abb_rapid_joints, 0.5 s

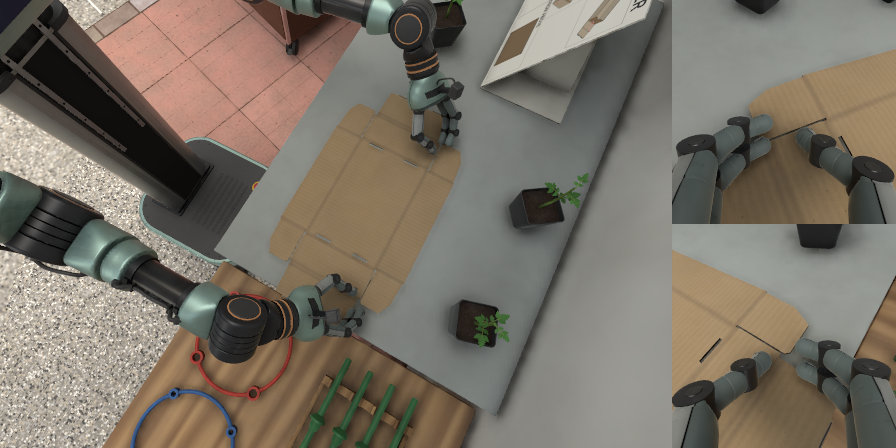R joints 17 -1 77 32 -59 49, 639 -116 25, 55 48 -68, 57 -81 -10, 21, tips 0 -20 145, 12 18 147, -12 18 147. L joints 18 15 74 42 -59 55, 650 264 25, 59 -36 -73, -44 -89 8, 20, tips 0 19 145, 12 -18 146, -12 -19 147. Torso joints 722. Base. Camera 623 -141 684, -12 22 -97, 88 47 -1
T_ROB_R: MoveAbsJ [16.9,-1.4,77.1,32.0,-59.5,49.3], vmax, fine, tool0;
T_ROB_R: g_MoveTo 20.7;
T_ROB_R: Set_thumb [0.0,-19.7,145.2];
T_ROB_R: Set_index [11.5,17.9,146.5];
T_ROB_R: Set_middle [-11.5,18.3,147.0];
T_ROB_L: MoveAbsJ [18.4,14.7,74.4,41.6,-58.8,54.7], vmax, fine, tool0;
T_ROB_L: g_MoveTo 20.2;
T_ROB_L: Set_thumb [0.0,18.9,145.4];
T_ROB_L: Set_index [11.5,-17.7,146.1];
T_ROB_L: Set_middle [-11.5,-19.1,147.4];
Set_torso [722.1];
Set_base [0.0,0.0,0.0];

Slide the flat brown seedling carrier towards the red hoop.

T_ROB_R: MoveAbsJ [14.4,0.7,80.3,34.3,-61.6,48.0], vmax, fine, tool0;
T_ROB_R: g_MoveTo 20.9;
T_ROB_R: Set_thumb [0.0,-19.5,145.1];
T_ROB_R: Set_index [11.5,17.6,146.2];
T_ROB_R: Set_middle [-11.5,19.7,147.6];
T_ROB_L: MoveAbsJ [15.9,14.5,77.4,43.1,-60.4,53.2], vmax, fine, tool0;
T_ROB_L: g_MoveTo 19.0;
T_ROB_L: Set_thumb [0.0,19.2,145.7];
T_ROB_L: Set_index [11.5,-18.0,146.2];
T_ROB_L: Set_middle [-11.5,-16.9,146.3];
Set_base [0.1,0.0,0.0];
